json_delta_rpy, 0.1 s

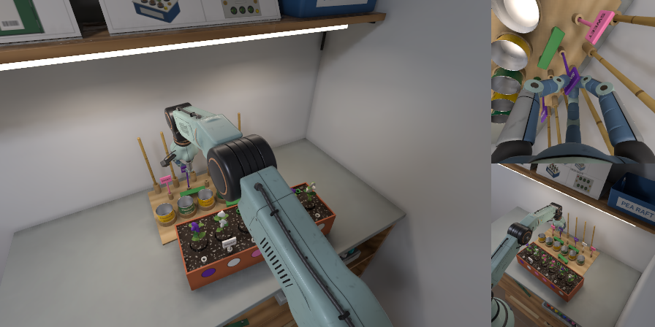R 753 42 1002, 29 0 -96, 96 -1 29, 3, tips 0 -14 146, 6 4 146, -5 4 146. Base. Camera 44 169 1574, 68 -37 -63, -48 -88 0

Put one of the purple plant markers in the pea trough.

{"arm": {"position": {"x": -1.6, "y": 0.3, "z": 13.4}, "rotation": {"roll": 0.2, "pitch": 0.4, "yaw": 0.0}, "grip": 0.00}}
